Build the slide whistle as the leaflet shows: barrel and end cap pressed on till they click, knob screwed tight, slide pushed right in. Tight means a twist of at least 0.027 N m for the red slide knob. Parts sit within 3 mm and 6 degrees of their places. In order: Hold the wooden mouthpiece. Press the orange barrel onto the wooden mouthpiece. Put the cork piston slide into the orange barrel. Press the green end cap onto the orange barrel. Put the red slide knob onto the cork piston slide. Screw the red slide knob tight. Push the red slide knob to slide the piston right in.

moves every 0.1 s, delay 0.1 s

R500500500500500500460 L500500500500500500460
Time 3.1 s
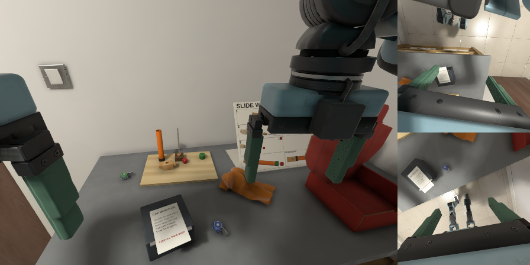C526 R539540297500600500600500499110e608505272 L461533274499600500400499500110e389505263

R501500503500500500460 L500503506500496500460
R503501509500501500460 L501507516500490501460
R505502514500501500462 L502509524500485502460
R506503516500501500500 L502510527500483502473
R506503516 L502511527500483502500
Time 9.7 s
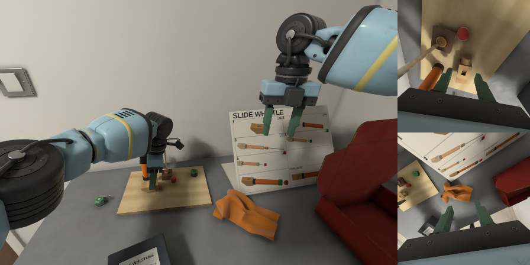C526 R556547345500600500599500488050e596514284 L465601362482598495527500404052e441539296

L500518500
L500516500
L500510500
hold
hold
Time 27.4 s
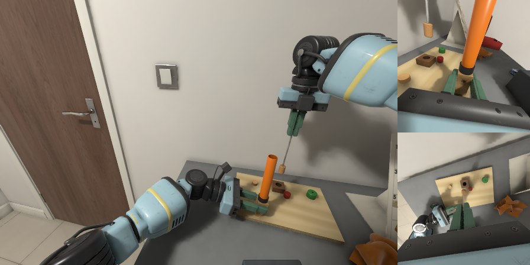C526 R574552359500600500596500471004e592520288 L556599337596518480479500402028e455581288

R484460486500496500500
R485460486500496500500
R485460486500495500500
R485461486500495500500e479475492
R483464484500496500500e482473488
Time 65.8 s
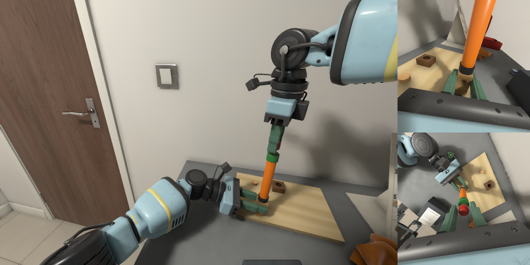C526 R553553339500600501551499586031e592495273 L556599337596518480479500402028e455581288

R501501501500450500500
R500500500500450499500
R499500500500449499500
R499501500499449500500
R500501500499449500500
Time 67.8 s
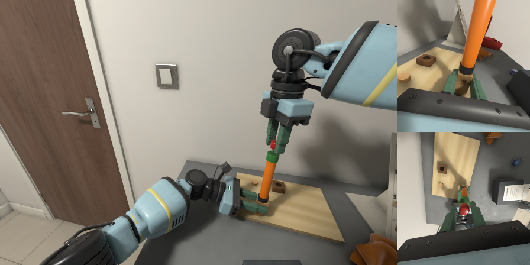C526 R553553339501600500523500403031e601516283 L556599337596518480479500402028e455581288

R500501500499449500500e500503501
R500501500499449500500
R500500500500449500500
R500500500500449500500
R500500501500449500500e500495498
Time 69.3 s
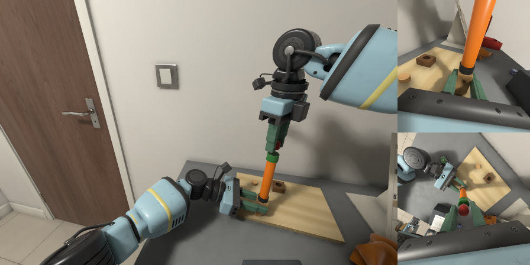C526 R553553339500600500579499562024e601519284 L556599337596518480479500402028e455581288

hold
hold
R500502500
R500505500
R501506501500515500500
R501506501500537500500
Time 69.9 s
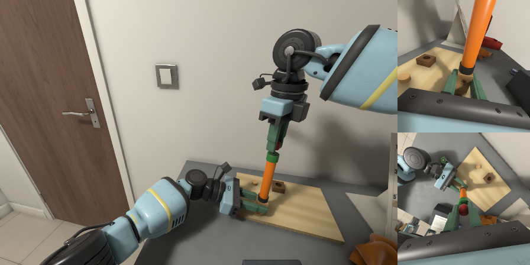C526 R553553339500600501581499559021e601519284 L556599337596518480479500402028e455581288

R500506501500550500500
R500506501500554500500e501497498
R501506501500555500500e500494498
R501506501500555500500
R500505501500546501500
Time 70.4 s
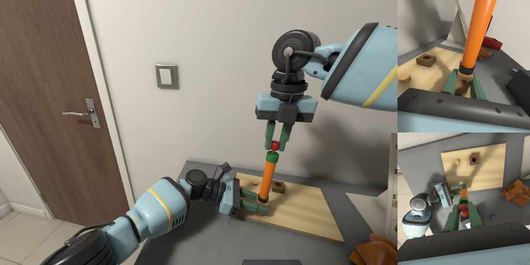C526 R553554339501600501595499469021e601517283 L556599337596518480479500402028e455581288

R500505500500531501500
R500505500500521500500
R500505501500519500500
R500505501499519500500
R500505501499518501500
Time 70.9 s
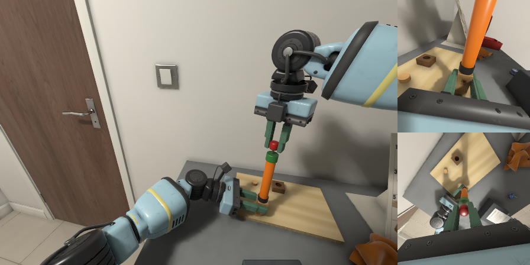C526 R553554339501600501566500425021e601516282 L556599337596518480479500402028e455581288

R500505501500528501500e501497498
R501505501500543500500e501494496
R500505500500552500500
R500505501501555500500
R500505501501555500500
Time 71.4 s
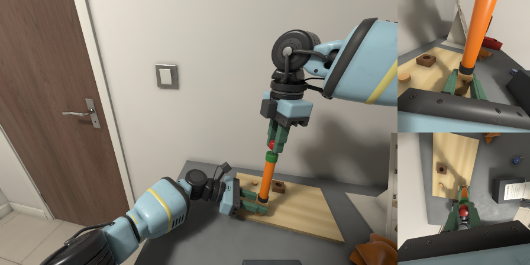C526 R553554339501600500500500400021e601513281 L556599337596518480479500402028e455581288

R500505501500555501500
R501505501500545501500e500494497
R501505501500530500500
R501505501500522500500
R501505501500519500500
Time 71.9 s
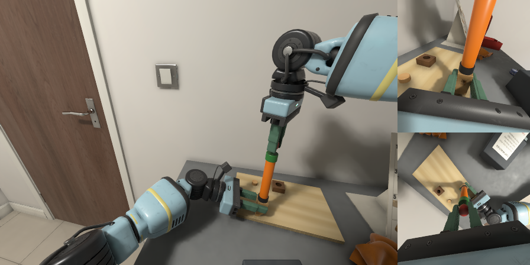C526 R553553339500600500429500430021e600510280 L556599337596518480479500402028e455581288

R501505501500518500500
R500505501500519500500
R500505501500529500500
R501505501500543500500
R501505500500552500500
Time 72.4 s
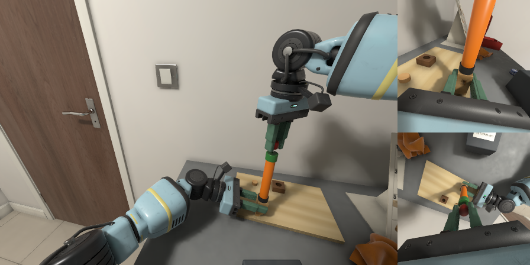C526 R553554339500600501405500470021e600509279 L556599337596518480479500402028e455581288

R501505500500554500500e497491497
R500504501500555501500e496489496
R500504501500555501500
R500504501500555501500
R501504501500555501500
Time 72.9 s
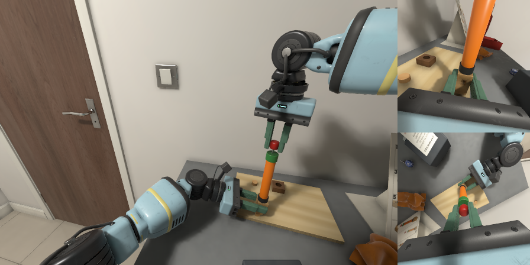C526 R553554339500600501424500566021e598504277 L556599337596518480479500402028e455581288

R501504501500546501500
R500504501500531501500
R500504501500522501500
R500504501500519500500
R500504501500518500500
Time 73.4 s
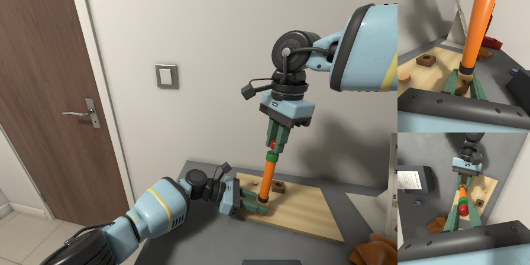C526 R553554339500600500481500598021e597501276 L556599337596519480479500402028e455581288

R500504501500518500500e498495497
R501504501500528501500e497493496
R501504501501543501500
R501504501501540500500
R500504501500523500500
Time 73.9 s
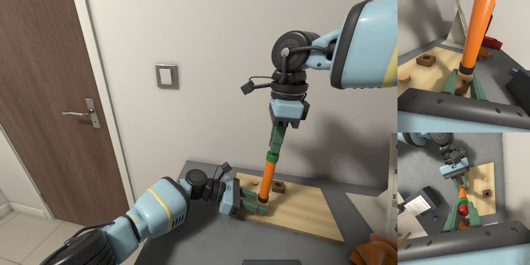C526 R553554339500600501536499593021e595498275 L556599337596519480479500402028e455581288

R501504501500511500500
R501504501500508500500
R501504501500508500500
R501504501500507500500
R501504501500507500500
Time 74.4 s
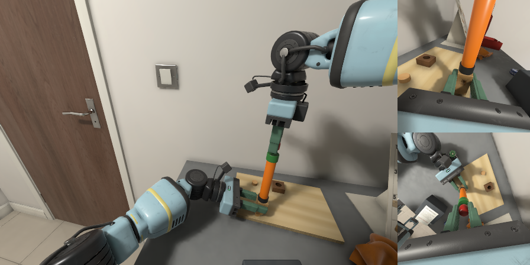C526 R553554339500600500555499583021e594497274 L556599337596519480479500402028e455581288

R500504501500507500500
R500504501500507500500
R501504501500507500500
R501504501500508500500
R501504501500508500500
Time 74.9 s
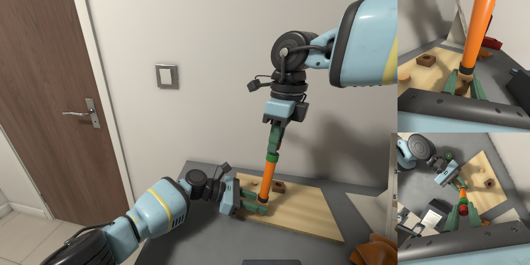C526 R553554339500600500566500576021e593496274 L556599337596518480479500402028e455581288

R500504500500507500500
R500504500500507500500e495494497
R500504500500507500500e490489494
R501503501500506500500e489489494
R501500501500504500500
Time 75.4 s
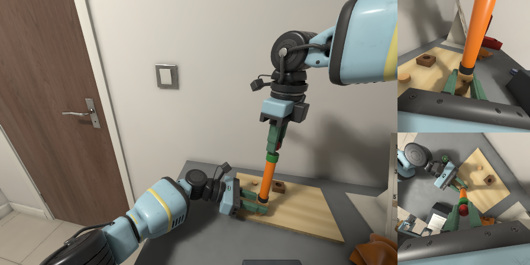C526 R553554339500600500575500566021e591493272 L556599337596518480479500402028e455581288

R501498501
hold
hold
hold
R500500500500500499510
hold
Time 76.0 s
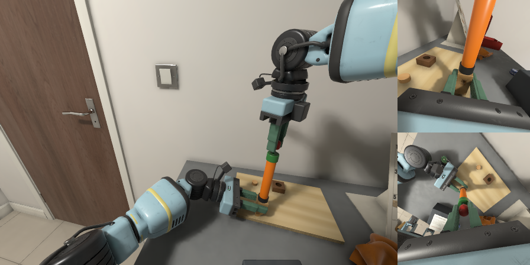C526 R553553339500600500577500564021e589492271 L556599337596518480479500402028e455581288

R500500501501500500500
hold
R501500500500500500500
R500500500
R500501500500493500500
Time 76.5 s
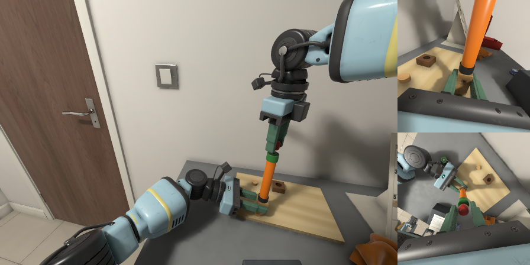C526 R553553339500600501577499564031e589491271 L556599337596518480479500402028e455581288

R499501500500474500500e516517509
R500501500499457500500e526533517
R502501501500450500500e522531515
R501500501500449500500
R500500500500449499500
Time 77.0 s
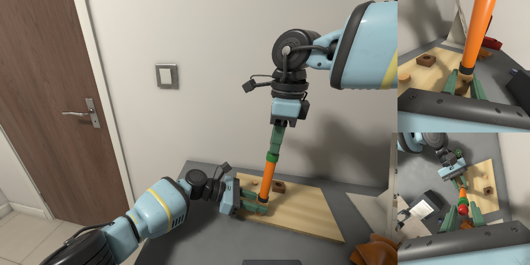C526 R553553339500600501531500595031e597501276 L556599337596518480479500402028e454581288

R500500500500449499500
R500501500500449500500
R500500500500449500500
R500501500499449499500
R499500500499449499500
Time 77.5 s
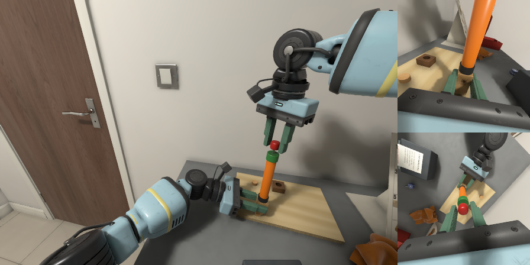C526 R553553339500600501438499578031e600507278 L556599337596518480479500402028e454581288

R499501500500449500500e502505502
R500500500500449500500
R501500500500449500500
R501501501500449500500e500501501
R500501500499449500500
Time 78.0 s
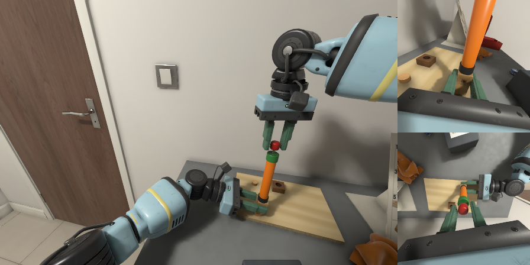C526 R553553339500600500400500492031e601511280 L556599337596518480479500402028e455581288

R499500500500449500500
R500500501500449500500
R501500500500449499500
R500500500500449500500e500503502
R500500500499449500500
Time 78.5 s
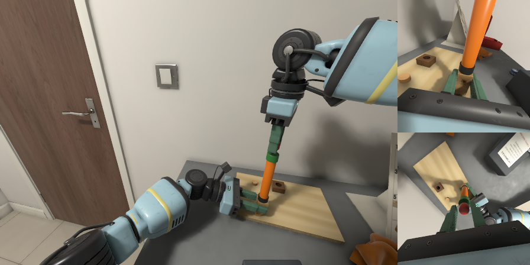C526 R553553339500600500451500413031e601514281 L556599337596518480479500402028e455581288

R500500500500449500500
R500501500500449500500
R500500500500449499500
R500500500500449499500e499503502
R499501500499449500500
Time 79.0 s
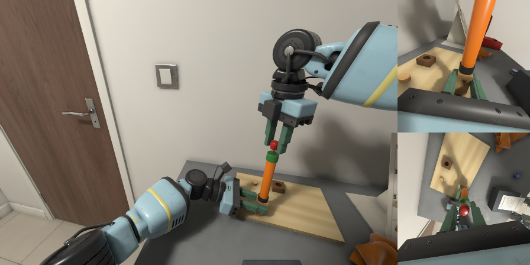C526 R553553339501600500544500410031e601517283 L556599337596518480479500402028e455581288

R500500501499449500500
R500500501500449500500
R500500500500449500500e501501500
R500501500500449499500
R500500500500449499500
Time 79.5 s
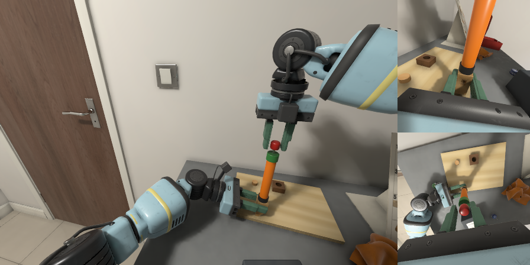C526 R553553339500600500599500487031e601519283 L556599337596518480479500402028e454581288

R500501500499449500500
R500500500499455500500
R500500500500475500500
R500500501500492500500
hold
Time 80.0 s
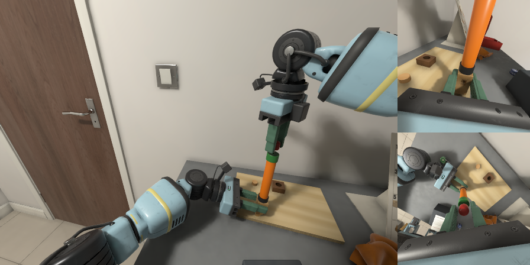C526 R553553339500600500578499562031e601521284 L556599337596518480479500402028e455581288

R500500500
R500500500500501500469
R500500500
hold
hold
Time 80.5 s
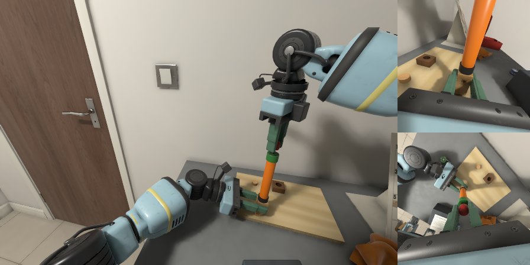C526 R553553339500600500578499563021e601521284 L556599337596518480479500402028e455581288

R500502500
R500506500
R500509500500506500500
R500509501500526500500
R501509502500544500500e502498498
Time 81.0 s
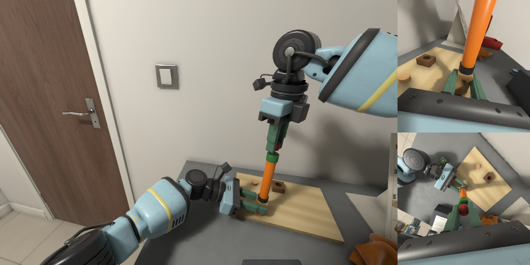C526 R553554339500600501583499555021e602521285 L556599337596518480480500402028e455581288

R501509501500550500500e501497499
R501508501499551500500e501497498
R501508501499552500500
R501508501500552500500
R501508501500552500500
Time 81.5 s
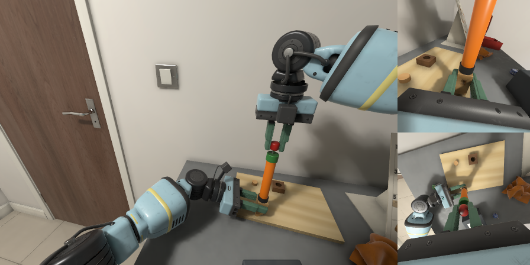C526 R553554339501600501593499465021e601518284 L556599337596518480479500402028e455581288

R500508501499552501500
R500508501500552501500
R500508501500552500500e501496498
R501507501500552500500
R501507501500552500500
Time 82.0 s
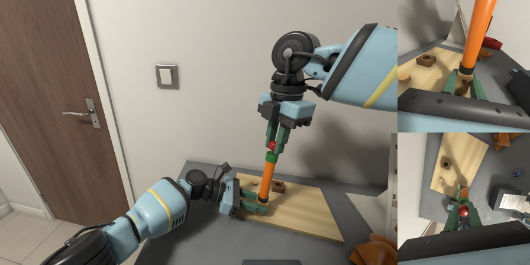C526 R553554339501600500523500403021e601517283 L556599337596518480479500402028e455581288

R500507501500551500500
R500507501500551500500
R500507501500552501500e501495497
R501507501500548500500
R501507501500535500500
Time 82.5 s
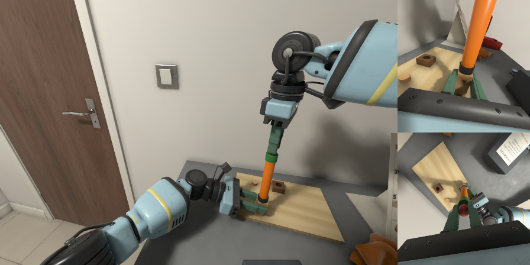C526 R553554339500600500433500426021e601513282 L556599337596518480479500402028e455581288

R501507501500523500500
R501507501499518500500
R501507501499517500500
R501507501500517500500
R501507501500522500500
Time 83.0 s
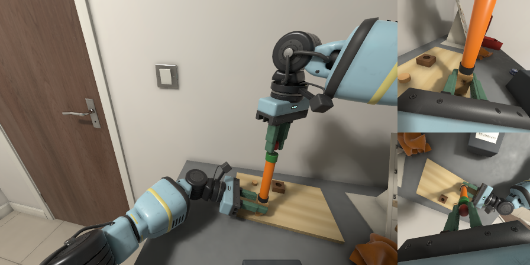C526 R553554339500600500408500460021e601512281 L556599337596518480479500402028e455581288

R501507501499535500500
R500507501499546500500e498494498
R500507501500551500500
R501507501500552500500
R501506501499552500500
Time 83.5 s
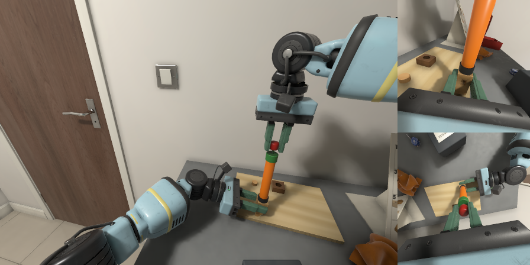C526 R553554339500600501406500535021e600509280 L556599337596518480479500402028e455581288

R501506501499547500500
R501506501500534501500
R500506501500523501500
R500506501500519500500e499497498
R500506501500518500500e498495498
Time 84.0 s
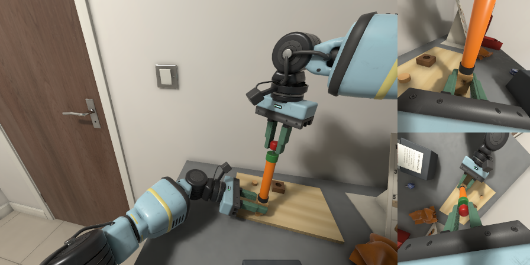C526 R553554339500600501448499586021e600507279 L556599337596519480479500402028e455581288

R501506501500517500500
R501506501500521501500
R500506501500535501500
R500506501500547500500
R501506502500551500500
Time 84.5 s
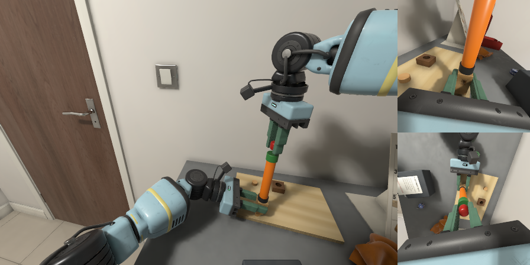C526 R553554339500600501496499600021e598504277 L556599337596519480479500402028e455581288

R501506502500547501500
R501506501500535501500
R501506501500525500500
R501506501500520500500
R500506501500519500500e489485493
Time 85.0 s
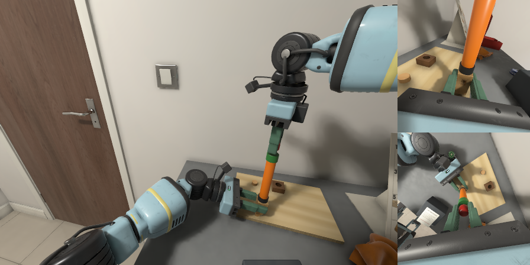C526 R553555339500600501560499580021e597501276 L556599337596519480479500402028e455581288

R500506501500519499500e475470486
R501505501500513499500e477475488
R502505501500506500500e490490495
hold
hold
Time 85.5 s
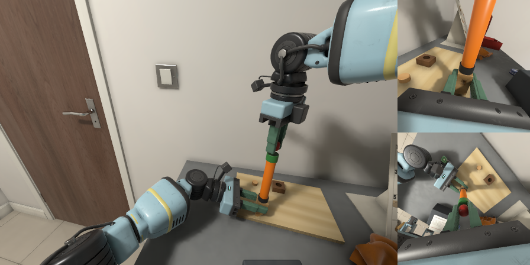C526 R553555339500600501576500564021e589491271 L556599337596519480479500402028e455581288

R500500501500500500500
hold
hold
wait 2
R500501500500500500510
hold
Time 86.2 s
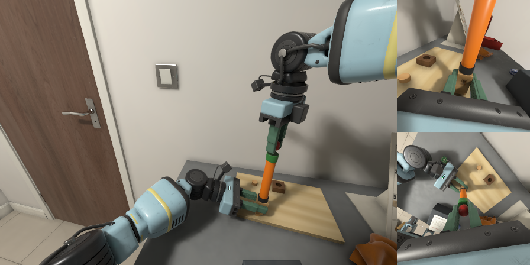C526 R553554339500600500576500564021e589491271 L556599337596518480479500402028e455581288

hold
hold
R501499501
R501497501
R500497500500489500500e509508504
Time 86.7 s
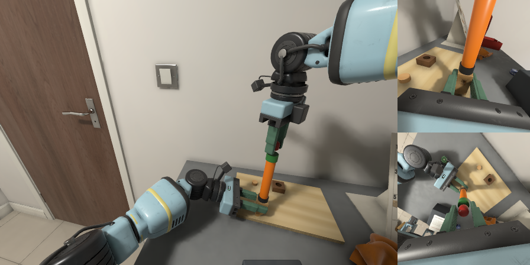C526 R553554339500600500577500564031e589491271 L556599337596518480479500402028e455581288

R500499500500470500500e520521511
R501501500500459499500e523529514
R501501500500455499500e518528513
R500500500500465500500e511521510
R500500501500484500500
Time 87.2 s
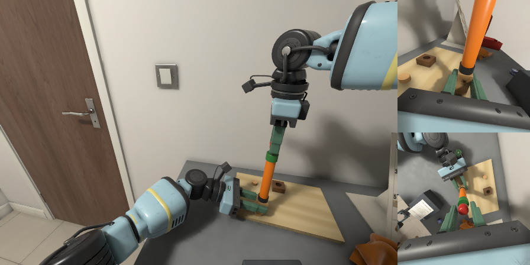C526 R553554339500600501531499595031e597502276 L556599337596518480479500402028e454581288

hold
R500500500
hold
hold
R500501500500500500469
hold
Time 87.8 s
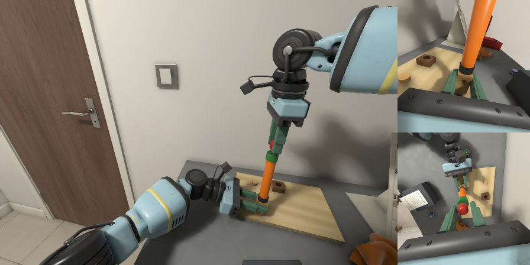C526 R553553339500600501517499599031e599504277 L556599337596518480479500402028e454581288

hold
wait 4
R500504501
R500507501
R500508501
hold
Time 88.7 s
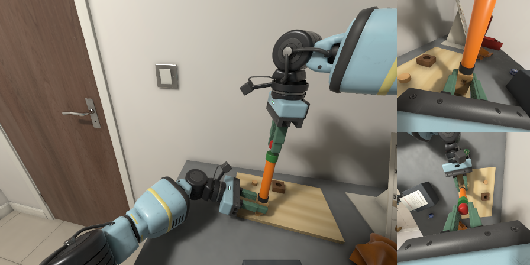C526 R553554339500600501517499599022e599504278 L556599337596518480480500402028e455581288

R501507501
hold
R501506500500501500500
R501506501500507500500
R501506501500513500500
R500506501500516500500
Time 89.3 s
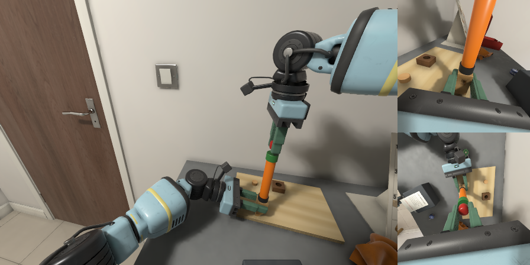C526 R553554339499600501521499598021e599504277 L556599337596518480480500402028e455581288

R500505501500516500500
R501505501499517500500
R501505501500516500500
R500505501500512499500
R500505501500508499500
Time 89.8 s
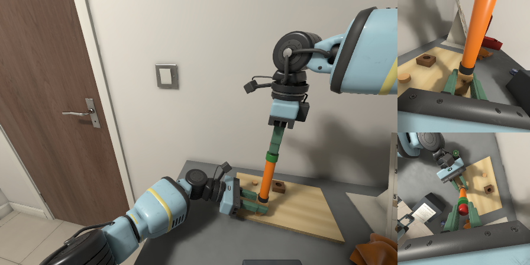C526 R553554339499600501549500587021e598503277 L556599337596518480479500402028e455581288

R501505501500506500500
R500500501500498500500
hold
R500501500500498500500
hold
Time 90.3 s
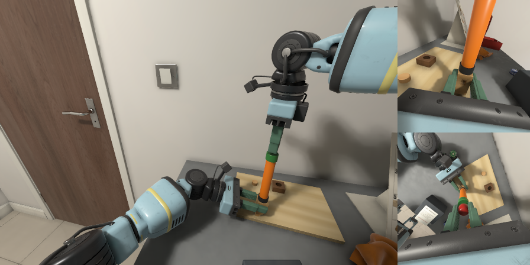C526 R553554339500600500553500585021e598503277 L556599337596518480479500402028e454581288

hold
R501501498
R501501495
hold
hold
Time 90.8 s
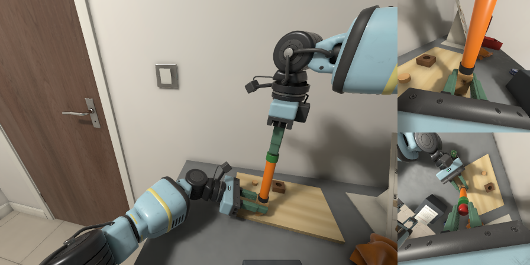C526 R553554338500600501553499585021e599503276 L556599337596518480479500402028e454581288

hold
hold
hold
R500500499
hold
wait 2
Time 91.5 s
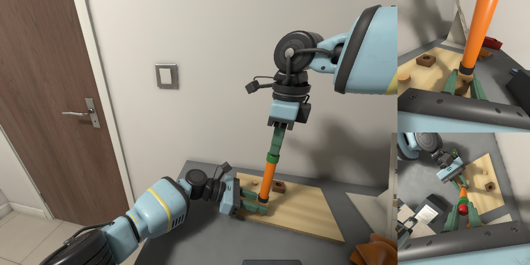C526 R553554338500600501553499585021e599503276 L556599337596518480479500402028e454581288

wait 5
R500500499
hold
hold
hold
R500500500500500500519
hold
hold
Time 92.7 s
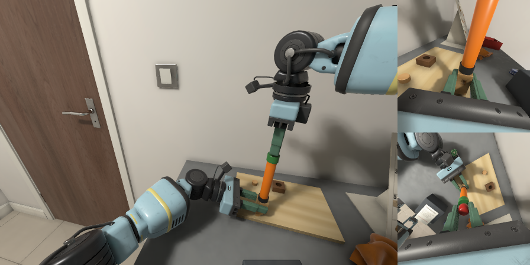C526 R553554337500600501553499585030e599503276 L556599337596518480479500402028e454581288

R500501500
R500492500
R501475499
R507466498 L498501501500500502500
R519469497 L494502500501500505500
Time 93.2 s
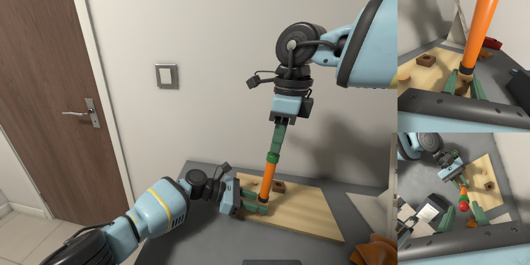C526 R553549337500600501553499585040e599501275 L556599337596518480479500402028e454581288

R522478497 L487503500502500510500
R514489499 L482504499503500514500
L477505499504500517500
L476505499504500518500
R500501500 L476505499503500518500
